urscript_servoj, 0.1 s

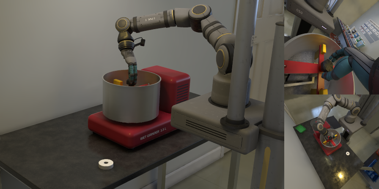R joints 31 65 66 75 155 -91 65, 457 97 240, 0 -1 -100, -82 57 0, 46, tips 13 10 105, 20 69 105, 6 69 105. Torso joints 586. Base. Camera -669 1234 731, 65 -69 -33, -72 -69 4
servoj([0.5464, 1.1333, 1.1553, 1.3054, 2.7062, -1.5969, 1.1373])
rq_move(110)
set_thumb([0.013, 0.010, 0.105])
set_index([0.020, 0.069, 0.105])
set_middle([0.006, 0.069, 0.105])
set_torso([0.586])
set_base([0.000, 0.000, 0.0000])

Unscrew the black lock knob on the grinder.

servoj([0.8313, 1.1956, 1.3329, 1.5791, 2.6200, -1.2419, 1.6425])
rq_move(108)
set_base([0.000, 0.000, -0.0003])
